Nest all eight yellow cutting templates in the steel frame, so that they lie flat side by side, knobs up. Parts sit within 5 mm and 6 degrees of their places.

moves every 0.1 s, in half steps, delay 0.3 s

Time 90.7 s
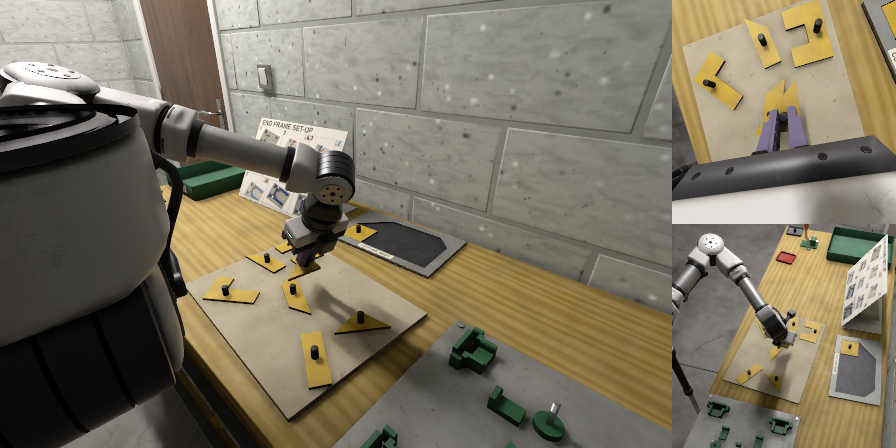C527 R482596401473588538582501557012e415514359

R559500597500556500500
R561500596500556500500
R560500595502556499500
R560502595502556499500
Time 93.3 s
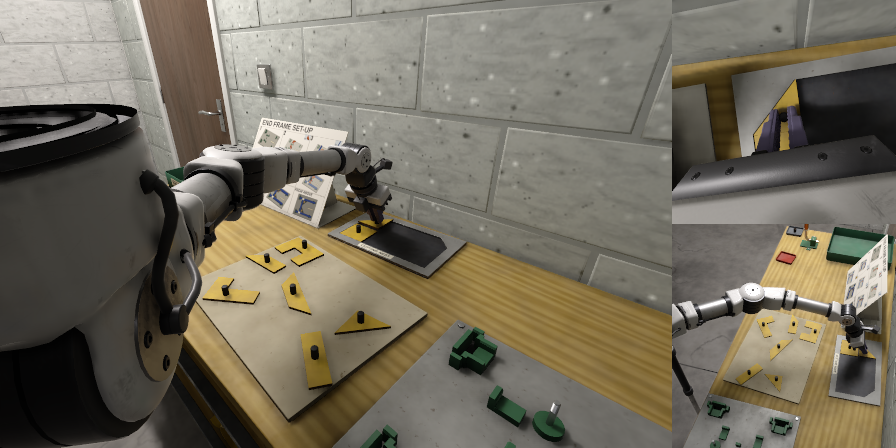C527 R525611471530588537579499438012e460543374

R499508503
R499506503
R498504501
hold
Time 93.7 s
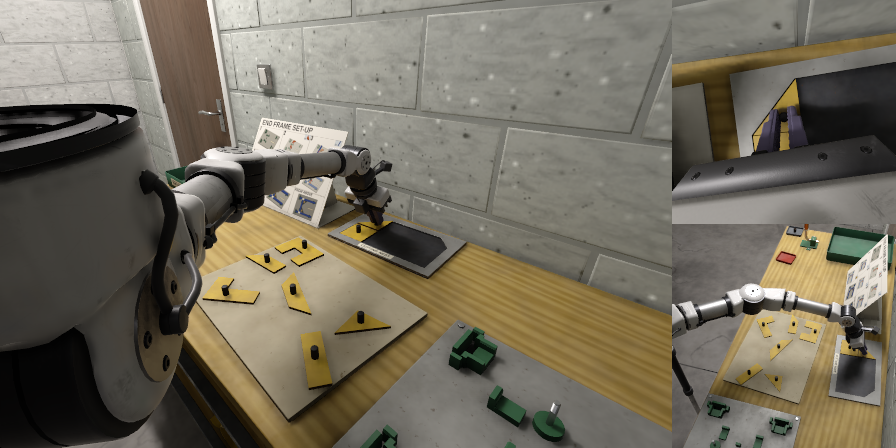C527 R525612471530588537578499438012e461543374

hold
hold
R500502500500500500520
hold
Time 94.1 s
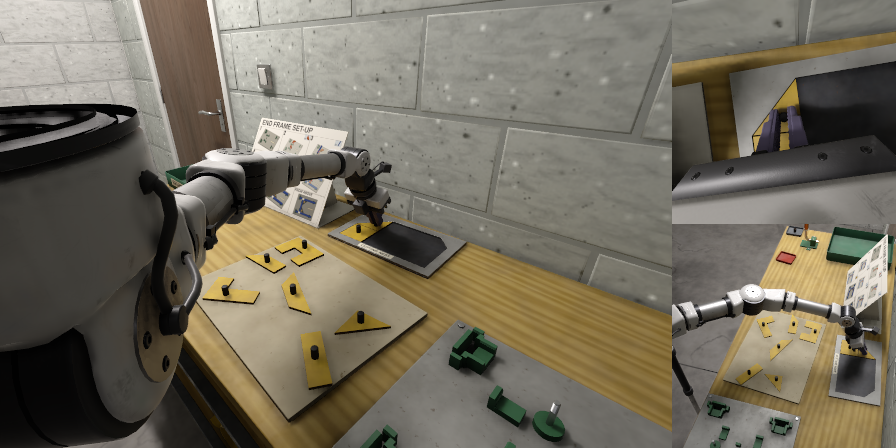C527 R525613471530588537578499438012e461544374

hold
hold
hold
hold
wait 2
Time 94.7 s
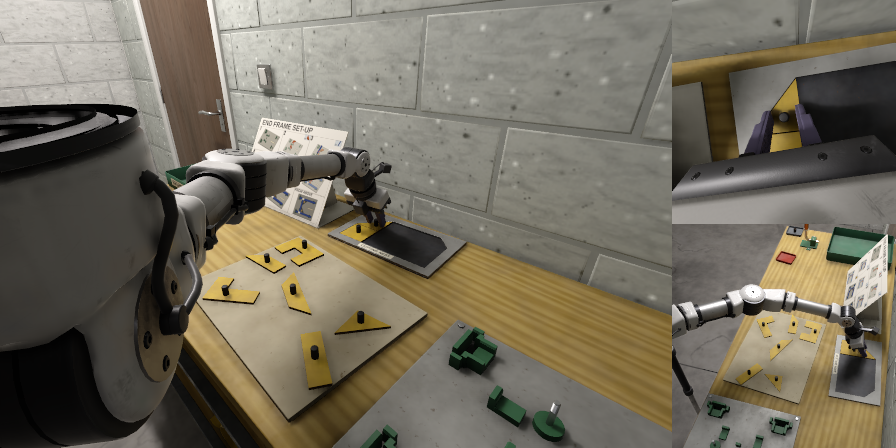C527 R525613471530588537578499438032e461544374

R500478500
R501456497
R497432479
R492428451
R485440419
R480464396
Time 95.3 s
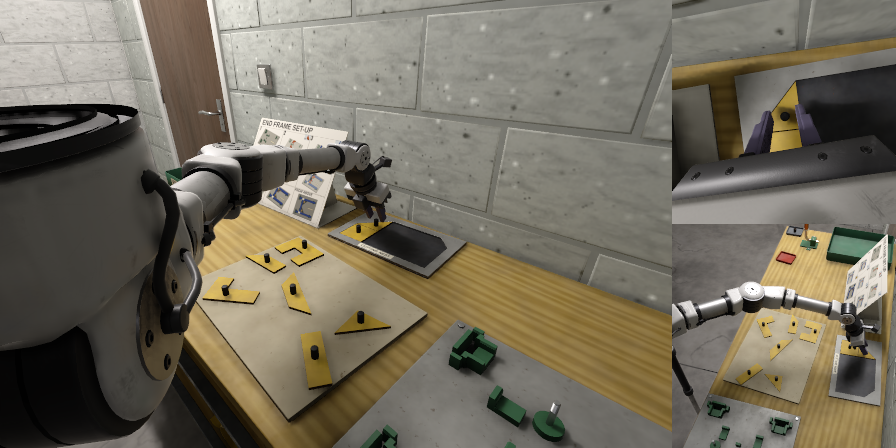C527 R525608471530588537579500438032e460542374

R479488380
R479498378
R479502378
R480502379499502498500
